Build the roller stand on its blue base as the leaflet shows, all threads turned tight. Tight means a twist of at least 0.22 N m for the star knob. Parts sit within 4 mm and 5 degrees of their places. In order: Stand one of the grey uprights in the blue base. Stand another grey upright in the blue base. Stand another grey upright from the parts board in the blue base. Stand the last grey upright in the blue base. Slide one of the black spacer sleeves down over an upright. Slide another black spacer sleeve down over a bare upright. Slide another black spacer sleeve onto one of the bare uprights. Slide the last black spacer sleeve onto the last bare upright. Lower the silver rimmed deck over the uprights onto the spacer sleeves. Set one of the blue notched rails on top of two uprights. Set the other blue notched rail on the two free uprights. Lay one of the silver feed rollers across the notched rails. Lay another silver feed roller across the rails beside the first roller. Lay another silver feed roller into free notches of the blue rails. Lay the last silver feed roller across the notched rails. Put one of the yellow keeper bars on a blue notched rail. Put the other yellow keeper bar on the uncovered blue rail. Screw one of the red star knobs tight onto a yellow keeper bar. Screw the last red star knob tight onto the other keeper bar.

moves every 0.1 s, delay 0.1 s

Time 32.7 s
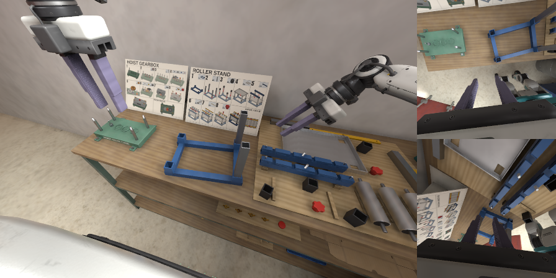C545 R571590349449585512507519402036e606528266 L437549326500600500596500473050e381515288 E515545

R563514482510488484500
R562514482510488484500e522495474
R562514482509488484500
R563513483509488485500
R563513483509489485500
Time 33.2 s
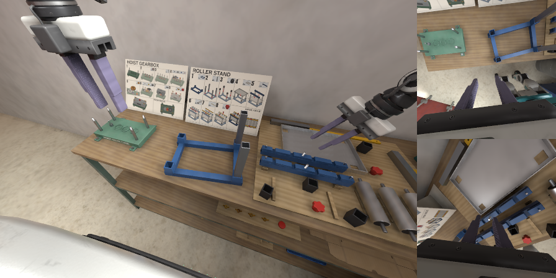C545 R605598340473594520536529412036e619527252 L437549326500600500596500473050e381515288 E515545

R563512483509489484500
R562511483509488484500
R562511484509488485500
R562511484510489485500
R562510484510489484500e510508472
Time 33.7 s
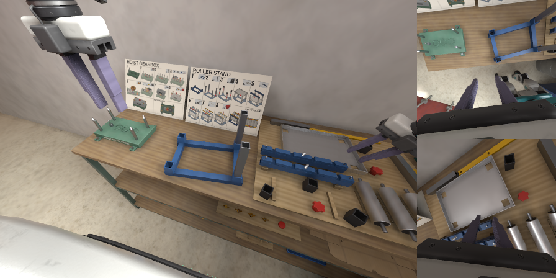C545 R640604330494594533563529428036e627530236 L437549326500600500596500473050e381515288 E515545

R562509484510488484500e507506474
R562509484510488484500
R561510484510488484500
R560510484510488485500
R558509485509489485500
